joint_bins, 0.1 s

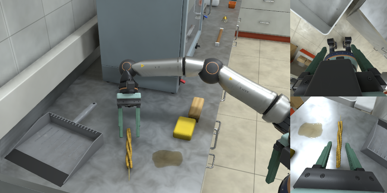R joints -50 126 12 39 1 92 -101, 494 -494 42, 30 64 -71, 91 -42 0, 44. L joints 148 5 -108 75 -32 97 -116, 348 -6 196, 0 0 -100, 0 -100 0, 80. Torso joints 159. Camera 814 246 736, -38 -74 -56, -89 46 0

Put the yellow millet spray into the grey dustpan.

128 127 128 133 128 123 127 131 128 128 128 128 128 128 128 255 128
